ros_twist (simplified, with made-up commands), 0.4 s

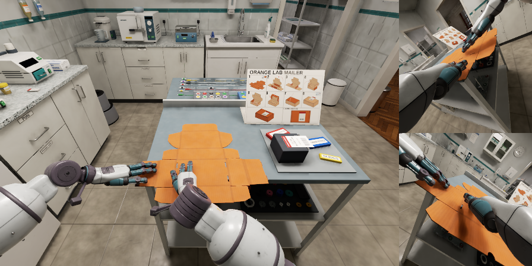R 611 50 829, 20 0 -98, 98 4 20, 34, tips 72 128 91, 37 175 122, 6 190 126. L 652 288 812, 13 -18 -98, -57 79 -22, 35, tips 73 -128 92, 37 -177 119, 6 -189 125. Base. Head 0 38. Camera 201 1 1457, 79 0 -62, 0 -100 0

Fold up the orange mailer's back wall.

right_twist: {linear: {x: 0.004, y: 0.027, z: -0.049}, angular: {x: 0.00, y: 0.00, z: 0.00}}
right_gripper: {position: 0.034}
right_thumb: {thumb_x: 0.000, thumb_y: 0.000, thumb_z: 0.000}
right_index: {index_x: 0.000, index_y: 0.000, index_z: 0.000}
right_middle: {middle_x: 0.000, middle_y: 0.000, middle_z: 0.000}
left_twist: {linear: {x: 0.000, y: 0.000, z: 0.000}, angular: {x: 0.00, y: 0.00, z: 0.00}}
left_gripper: {position: 0.032}
left_thumb: {thumb_x: 0.000, thumb_y: 0.000, thumb_z: 0.000}
left_index: {index_x: 0.000, index_y: 0.000, index_z: 0.000}
left_middle: {middle_x: 0.000, middle_y: 0.000, middle_z: 0.000}
cmd_vel: {linear: {x: 0.000, y: 0.000}, angular: {z: 0.000}}
head: {pan: 0.00, tilt: 0.00}
